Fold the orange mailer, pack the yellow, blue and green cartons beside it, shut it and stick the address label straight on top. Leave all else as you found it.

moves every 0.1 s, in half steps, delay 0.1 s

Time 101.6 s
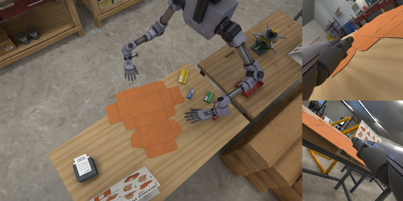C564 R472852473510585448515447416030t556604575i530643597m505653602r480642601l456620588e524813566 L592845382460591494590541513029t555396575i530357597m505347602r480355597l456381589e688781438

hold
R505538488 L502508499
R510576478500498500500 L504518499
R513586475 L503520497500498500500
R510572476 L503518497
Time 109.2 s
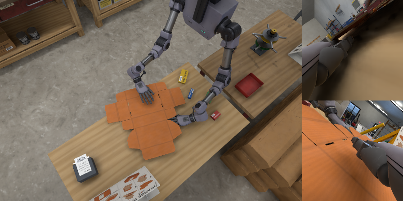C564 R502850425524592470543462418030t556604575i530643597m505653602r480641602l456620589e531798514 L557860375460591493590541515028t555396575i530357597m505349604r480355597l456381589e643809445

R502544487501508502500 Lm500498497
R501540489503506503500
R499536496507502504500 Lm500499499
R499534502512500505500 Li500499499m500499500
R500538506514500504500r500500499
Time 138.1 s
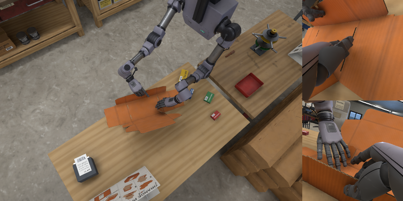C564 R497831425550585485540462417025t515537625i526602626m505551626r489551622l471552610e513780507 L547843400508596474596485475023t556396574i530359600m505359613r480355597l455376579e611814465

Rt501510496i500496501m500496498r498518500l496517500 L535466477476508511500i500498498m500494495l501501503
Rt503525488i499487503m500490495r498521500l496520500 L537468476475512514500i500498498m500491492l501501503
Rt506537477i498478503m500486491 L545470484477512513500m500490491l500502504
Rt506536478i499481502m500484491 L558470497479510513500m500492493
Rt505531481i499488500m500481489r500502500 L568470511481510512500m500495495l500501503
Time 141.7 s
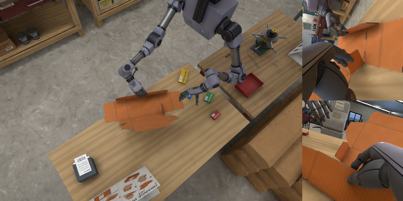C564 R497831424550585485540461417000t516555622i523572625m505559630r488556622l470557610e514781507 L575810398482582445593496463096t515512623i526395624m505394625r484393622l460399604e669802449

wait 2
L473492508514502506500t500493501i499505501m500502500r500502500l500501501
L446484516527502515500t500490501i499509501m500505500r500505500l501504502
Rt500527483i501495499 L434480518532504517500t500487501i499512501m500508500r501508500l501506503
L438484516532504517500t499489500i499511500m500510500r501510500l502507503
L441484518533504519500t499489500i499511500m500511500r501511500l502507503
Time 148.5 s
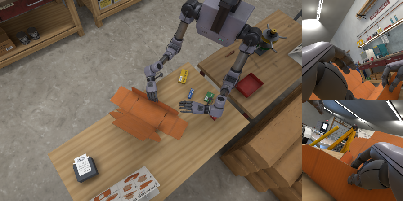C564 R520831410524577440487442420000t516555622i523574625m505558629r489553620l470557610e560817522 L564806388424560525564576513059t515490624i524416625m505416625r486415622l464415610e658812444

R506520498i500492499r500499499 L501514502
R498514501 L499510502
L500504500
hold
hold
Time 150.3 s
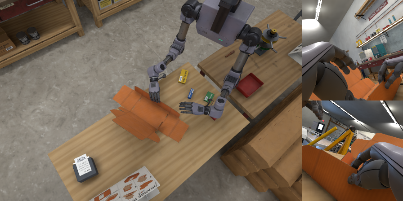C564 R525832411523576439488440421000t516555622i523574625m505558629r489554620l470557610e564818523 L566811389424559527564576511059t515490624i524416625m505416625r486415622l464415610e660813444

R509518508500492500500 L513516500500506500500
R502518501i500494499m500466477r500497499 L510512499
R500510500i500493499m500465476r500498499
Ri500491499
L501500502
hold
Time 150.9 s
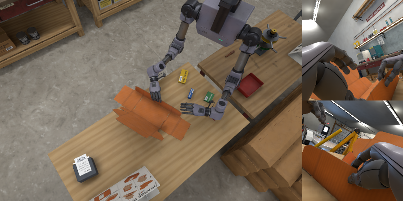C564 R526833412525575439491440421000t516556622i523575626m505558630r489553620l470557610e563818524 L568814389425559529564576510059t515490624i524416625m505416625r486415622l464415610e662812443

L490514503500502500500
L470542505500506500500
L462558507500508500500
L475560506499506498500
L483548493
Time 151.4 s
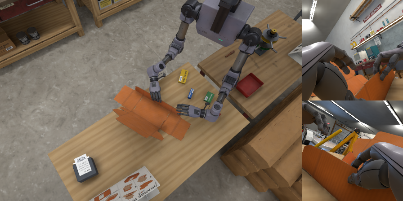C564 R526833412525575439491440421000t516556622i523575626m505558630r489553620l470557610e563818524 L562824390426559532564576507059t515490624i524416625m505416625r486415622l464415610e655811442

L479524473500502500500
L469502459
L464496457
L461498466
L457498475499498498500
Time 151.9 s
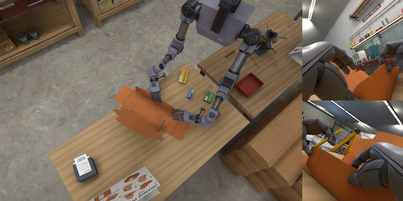C564 R526833412525575439491439421000t516556622i523575626m505558630r489553620l470557610e563818524 L553827381426559533564577506060t516491624i524416625m505416625r486415622l464415610e645803431

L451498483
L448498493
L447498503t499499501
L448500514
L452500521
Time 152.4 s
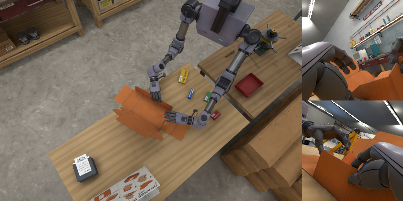C564 R526833412525575439491440421000t516556622i523575626m505558630r489553620l470557610e563818524 L539827380427559533565576507061t515492625i524416625m505416625r486415622l464415610e633795427

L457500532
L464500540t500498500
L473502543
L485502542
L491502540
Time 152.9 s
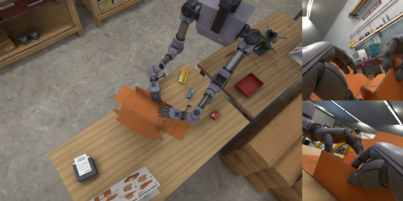C564 R526833412525575439491440421000t516556622i523575626m505558630r489553620l470557610e563818524 L530827390427560532565576506060t514491625i524416625m505416625r486415622l464415610e628799435

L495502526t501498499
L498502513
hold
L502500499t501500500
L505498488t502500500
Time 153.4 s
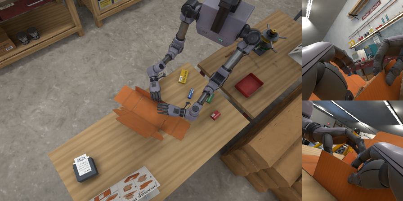C564 R526833412525575439491439421000t516556622i523575626m505558630r489553620l470557610e563818524 L530827393427560532565576507059t514489624i524416625m505416625r486415622l464415610e628801439

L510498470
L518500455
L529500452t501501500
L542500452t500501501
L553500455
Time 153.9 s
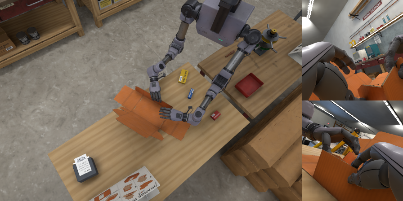C564 R526833412525575439491439421000t516556622i523575626m505558629r489553620l470557610e563818524 L535827384426559532564576507059t516490624i524416625m505416625r486415622l464415610e630796431

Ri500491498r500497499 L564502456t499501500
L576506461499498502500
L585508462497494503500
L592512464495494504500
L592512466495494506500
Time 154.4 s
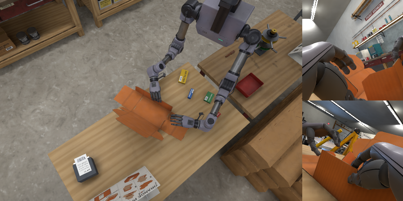C564 R526833412525575439491440421000t516556622i523575625m505558630r489552620l470557610e563818524 L557828371424559528563578507060t515491624i524416625m505416625r486415622l464415610e646798424

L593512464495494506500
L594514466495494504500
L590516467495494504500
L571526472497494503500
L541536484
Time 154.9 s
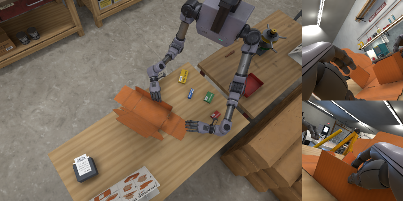C564 R526833412525575439491439421000t516555622i523575625m505558630r489552620l470557610e563818524 L581833361420557521559580507060t515491624i524416625m505416625r486415622l464415610e661797419

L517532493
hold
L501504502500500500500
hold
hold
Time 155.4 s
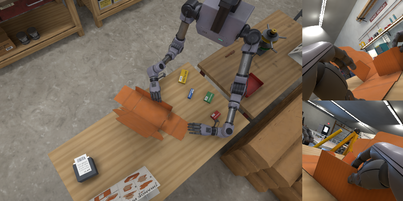C564 R526833412525575439491440421000t516556622i523575625m505558629r489552620l470557610e563818524 L583837360420556521559581507060t515491624i524416625m505416625r486415622l464415610e660795417

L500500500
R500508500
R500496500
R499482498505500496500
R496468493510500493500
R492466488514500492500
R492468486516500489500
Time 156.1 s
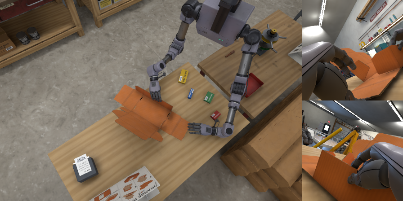C564 R526829411528578444489445418000t516555622i523575625m505558629r489552620l470557610e562817520 L583837360420556521559581507060t515491624i524416625m505416625r486415622l464415610e660795417

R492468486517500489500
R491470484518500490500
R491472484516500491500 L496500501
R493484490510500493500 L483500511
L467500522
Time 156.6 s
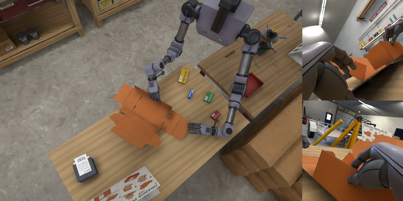C564 R523821408536582456484459410000t516555622i523575625m505558629r489552620l470557610e557814511 L582837360420557521559581507060t515491624i524416625m505416625r486415622l464415610e659796418

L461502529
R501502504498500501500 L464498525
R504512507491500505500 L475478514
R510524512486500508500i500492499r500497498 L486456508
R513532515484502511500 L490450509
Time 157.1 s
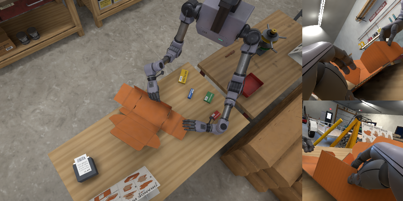C564 R524823409534582453485455412000t516555622i523575625m505558629r489552620l470557610e559815514 L573833366420557521559581507060t515491624i524416625m505416625r486415622l464415610e658801424

R511532516483502511500 L486450510
R508532514482500510500 L483448511
R506532513484500509500 L479450513
R505534509490500507500 L475452516
R503532503 L474456516t501498501
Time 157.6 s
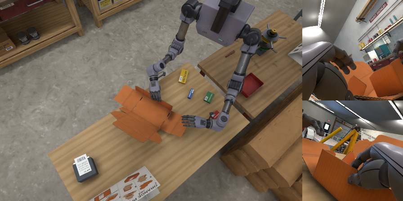C564 R526830412527577442490442419000t516555622i523574625m505558629r489552619l470557610e563817523 L569821369420557521559580507061t515492624i524416625m505416625r486415622l464415610e659804428

R502520501 L470458517t501497501
R501510502 L466462520
R501510502502500499500 L465466523t500496500
L464470525
L460474527
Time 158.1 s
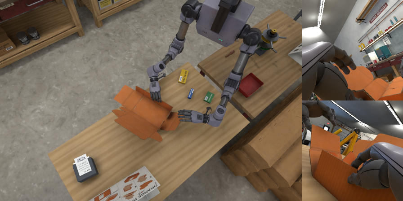C564 R526833412525575439491439421000t517555622i523575626m505558629r489552619l470557610e563818524 L560809375420557521559580507060t515491625i524416625m505416625r486415622l464415610e653806434

L458478527t500497500
L458480527
L463484524
L504506499
L546528472
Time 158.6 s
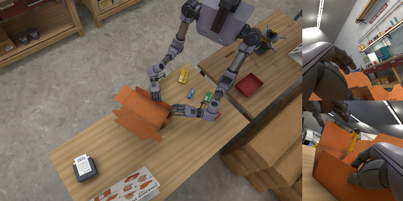C564 R526833412525575439491439421000t517556622i523575626m505558629r489552619l470557610e563818524 L550803381420556521559581507059t515490625i524416625m505416625r486415622l464415610e646807437

L571540458t500500499
L571538458
L574540455
L579542449t500501500
L583542448
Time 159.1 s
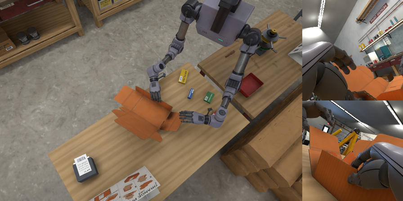C564 R526833412525575439491439421000t517555622i523575626m505558629r489552619l470557610e563818524 L569814369420556520559581507059t515489624i524416625m505416625r486415622l464415610e661804427

L577540452
Rt498526485i500491499 L550526470
hold
hold
L501500502
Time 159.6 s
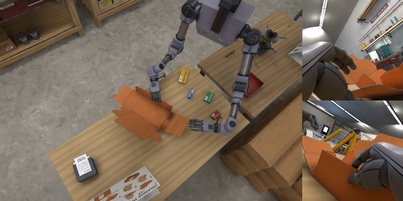C564 R526833412525575439491439421000t517556622i523575626m505558629r489552619l470557610e563818524 L582821361420556521558581507059t515490624i524416625m505416625r486415622l464415610e666800422

hold
hold
L501502502
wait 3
R502504501t499514493i500495499m500482491r500498499 L509504502499502498500
R502498501t500501500i500499500m500499500r500499500 L517504501499502496500
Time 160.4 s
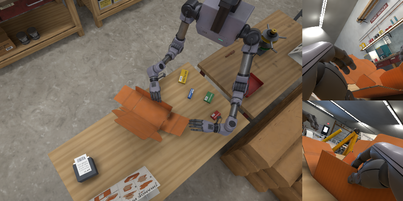C564 R526833412525575439491440421000t517555622i523575626m505558630r489552619l470557610e563818524 L582821361420557521559580507059t515490624i524416625m505416625r486415622l464415610e667800422

R502494499t500499500i500501500m500501500r500501500l500501500 L521504502498502494500
R502490499r500501500 L520504504498502494500
R500488500t499500499i500502500m500500499r500502500l500502500 L517504501498502494500
R498490501t499499500m500500499l500502500 L517504501500502494500
R499494502t498494500i501505500m500503499r500505500l499505500 L518506503501500496500
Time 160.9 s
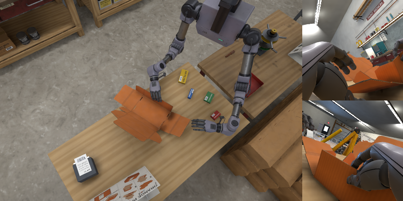C564 R526831412526576440490440420000t518554622i523577626m505561630r489554620l469559610e563818524 L587822362424561521563577504059t515490624i524416625m505416625r486415622l464415610e670800422

R497492505t498482501i501508500m500510499r499510501l499506500 L520506502499500496500
R494484514t498474500i501509500m500511497r499511501l499507500 L520504502498502494500
R490470524t499473501i501509499m500510496r499512501l498508500 L517504501500502494500
R486460531t499483501m500504496r499511501l498508500 L517504501501502496500
R481456535501500498500i500503500m500500499r499507501 L518504503499502496500
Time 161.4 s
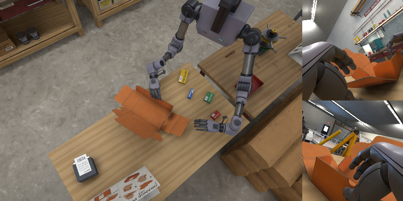C564 R524825417525576440490440420041t515525623i524589625m505573625r487569621l467570610e560818528 L593824362427565522567574504059t515490624i524416625m505416625r486415622l464415610e674800423

R471462528505504490500i500499500r500502501 L518504503498502494500
R460472514512508484500m500499500 L518506503498502494500
R452486500516510476500i500497500r500499500 L519504501500502494500
R451500490519512473500i500497500 L519504501500502494500
R454506485519512473500i500497500 L517504501
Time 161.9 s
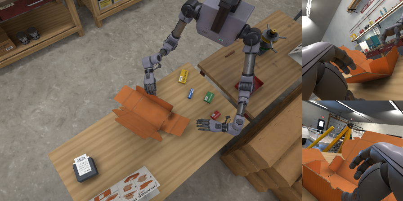C564 R513819420535577447475453415042t515522624i524587625m505572625r487571622l467573610e548815529 L598825363431569523571570502059t515490624i524416625m505416625r486415622l464415610e678800423

R456506484519512473500i500497500 L518504503499502496500
R454506487521512473500i500497500 L518504503498502494500
R452506485521514473500i500497500 L517504501498502494500
R454506485519514473500i500497500 L517504501501502496500
R454508485519512473500i500497500 L519504501500500494500
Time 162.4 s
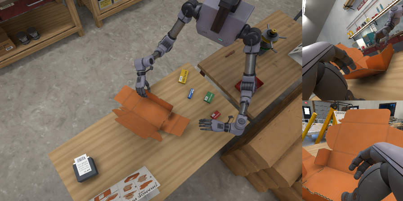C564 R502821417548576456457476413040t515522624i524583625m505572625r487571622l467573610e539811522 L602826363434572523574567500059t515490624i524416625m505416625r486415622l464415610e681799424

R454508487519512473500i500497500 L519504501498500494500
R452506485519512473500i500497500 L518504503499502496500
R452508485521512473500i500497500 L518504503501502496500
R452508485521514473500i500497500 L519504501500502494500
R454508485520514475500i500497500 L519504501498502494500
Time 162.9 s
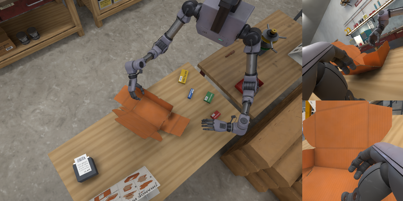C564 R489823413565567464444509418038t515522624i523578625m505572625r487571622l467573610e527801509 L608828364439576523578563499059t515490624i524416625m505416625r486415622l464415610e685799424

R454508485520512475500i500497500 L518504503498502494500
R452508487521512473500i500497500 L518504503498502494500
R452506487521514473500i500497500 L517504501501502496500
R454506487520512475500i500497500 L517504501501502496500
R459508487518512478500 L517504501499502496500
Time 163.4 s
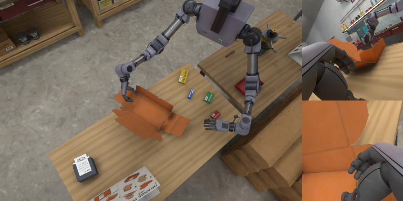C564 R476824409577555467442539429035t515522624i523574625m505572625r487571622l467573610e517784495 L613829364443579524580559497059t515490624i524416625m505416625r486415622l464415610e688798424

R472504492512508486500i500498500 L511504503499500496500
hold
R501504502
hold
R500502500500500500500 L499498498
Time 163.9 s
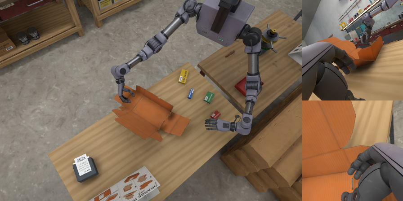C564 R473825408579552467442546433034t515523624i523572625m505572625r487571622l467573610e514775490 L615829365444580523582558497059t515490624i524416625m505416625r486415622l464415610e689798424

hold
hold
R500500500 L499498498
hold
hold
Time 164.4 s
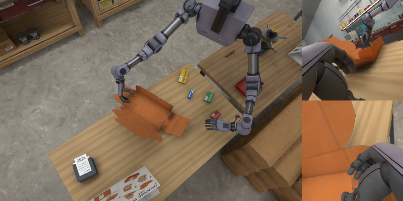C564 R473825408579551467442547433034t515523624i523572625m505572625r487571622l467573610e513775490 L615829364444580523581558497059t515490624i524416625m505416625r486415622l464415610e689798424

hold
hold
B504495502
B513484504
B523472507
B531464509
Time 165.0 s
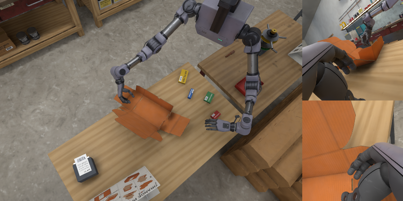C564 R472826407580551468443547433034t515523624i523572625m505572625r487571622l467573610e510775488 L614829364445580523582558497059t515490624i524416625m505416625r486415622l464415610e686798424

B534460510
L499500498 B533460510
B528466509
B519478506
B509490503
